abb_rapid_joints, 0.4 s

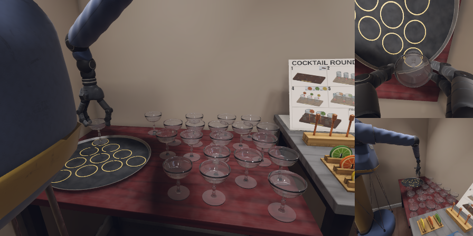R joints 91 -12 -121 61 -62 14 76, 809 258 110, 0 -1 -100, -2 100 -1, 80, tips 0 -55 177, 15 48 178, -15 48 178. Torso joints 799. Camera -13 -315 446, 92 20 -34, 21 -98 -3
MoveAbsJ [90.7,-12.4,-121.2,61.5,-62.4,14.4,76.4], vmax, fine, tool0;
g_MoveTo 80.1;
Set_thumb [0.0,-54.6,176.6];
Set_index [15.2,47.9,177.7];
Set_middle [-15.2,48.2,177.7];
Set_torso [798.6];

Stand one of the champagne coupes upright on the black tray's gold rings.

MoveAbsJ [90.8,-12.3,-121.1,61.6,-62.5,14.5,76.4], vmax, fine, tool0;
g_MoveTo 76.8;
Set_thumb [0.0,-55.5,176.6];
Set_index [15.2,49.0,177.8];
Set_middle [-15.2,49.2,177.8];
